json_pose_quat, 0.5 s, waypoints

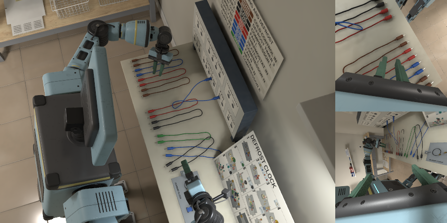R 407 -232 389, 2 84 -55, 23 -54 -81, 110. L 450 394 81, -32 -39 -87, -76 65 -1, 23. Base. Camera 257 -527 1623, 10 41 -91, 96 -29 -2
{"right": {"position": [0.407, -0.232, 0.389], "rotation": [0.472, -0.874, -0.098, -0.063], "gripper": 0.110}, "left": {"position": [0.450, 0.394, 0.081], "rotation": [0.234, 0.403, -0.878, 0.112], "gripper": 0.023}, "base": [0.000, 0.000, 0.000]}

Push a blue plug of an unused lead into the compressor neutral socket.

{"right": {"position": [0.406, -0.232, 0.388], "rotation": [0.468, -0.876, -0.098, -0.067]}, "left": {"position": [0.394, 0.472, 0.059], "rotation": [0.247, 0.070, -0.966, 0.017]}}
